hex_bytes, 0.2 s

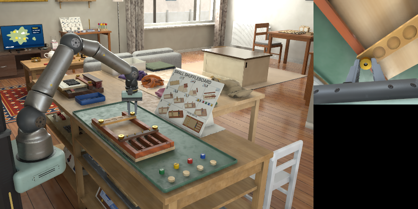R -134 615 1587, 0 100 0, -100 0 -6, 25. Base. Camera 693, 0 34 94, 100 0 0

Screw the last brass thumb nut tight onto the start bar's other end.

8008008007FD7FCD25FFF800800800
